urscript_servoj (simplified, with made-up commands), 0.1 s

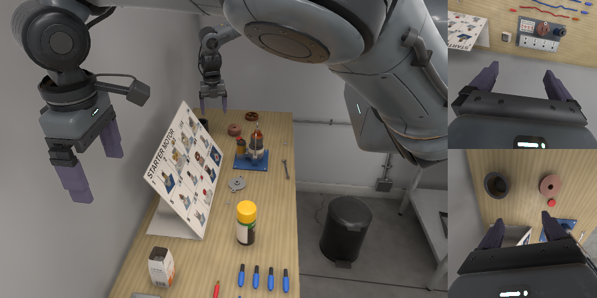R joints 85 58 -106 80 -70 1 6, 502 -444 146, 0 0 -100, -96 -29 0, 77. L joints 141 36 -135 90 -80 39 131, 518 322 479, 0 0 -100, 0 100 0, 94. Torso joints 762. Base. Camera 255 654 797, 15 -78 -60, -99 -17 -3
right: servoj([1.4868, 1.0045, -1.8565, 1.3932, -1.2144, 0.0228, 0.1053])
right: rq_move(45)
left: servoj([2.4552, 0.6275, -2.3622, 1.5705, -1.3991, 0.6736, 2.2896])
left: rq_move(0)
set_torso([0.762])
set_base([0.000, 0.000, 0.0000])

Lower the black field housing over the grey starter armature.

right: servoj([1.4483, 0.8818, -1.8562, 1.1057, -1.1976, 0.1020, 0.0738])
